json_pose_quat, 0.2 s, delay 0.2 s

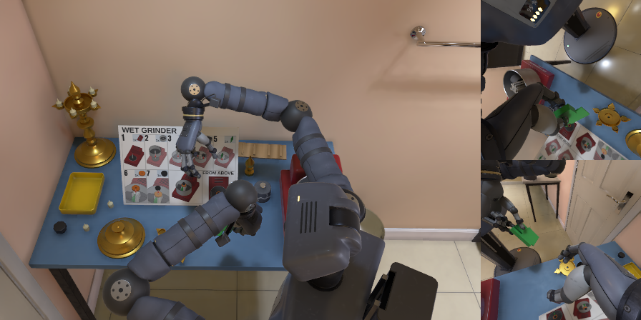R 482 -248 311, -49 -3 -87, 19 97 -14, 68, tips 15 5 125, 24 88 125, 6 88 125, -10 41 66, -21 39 59. L 323 -115 291, 65 -21 -73, 76 22 62, 9, tips 15 -34 124, 24 -57 126, 6 -58 125, -10 -43 56, -22 -42 51. Base. Camera 39 450 1254, 28 -60 -75, -89 -45 3
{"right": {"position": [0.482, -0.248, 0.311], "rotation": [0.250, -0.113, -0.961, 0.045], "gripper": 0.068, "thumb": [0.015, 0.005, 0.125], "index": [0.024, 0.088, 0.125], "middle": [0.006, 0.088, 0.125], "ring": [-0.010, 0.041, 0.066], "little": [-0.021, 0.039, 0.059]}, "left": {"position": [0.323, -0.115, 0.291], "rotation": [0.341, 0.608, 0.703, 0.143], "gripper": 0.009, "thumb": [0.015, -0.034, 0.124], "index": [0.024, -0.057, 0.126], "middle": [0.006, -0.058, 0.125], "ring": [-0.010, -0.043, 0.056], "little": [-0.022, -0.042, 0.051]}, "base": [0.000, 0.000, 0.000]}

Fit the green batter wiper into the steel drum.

{"right": {"position": [0.481, -0.251, 0.311], "rotation": [0.250, -0.113, -0.961, 0.044], "little": [-0.022, 0.039, 0.058]}, "left": {"position": [0.322, -0.117, 0.291], "rotation": [0.341, 0.608, 0.702, 0.144], "gripper": 0.000, "thumb": [0.017, -0.054, 0.116], "index": [0.021, -0.046, 0.121], "middle": [0.005, -0.048, 0.120], "ring": [-0.010, -0.042, 0.056], "little": [-0.021, -0.042, 0.051]}, "base": [0.000, 0.000, -0.182]}
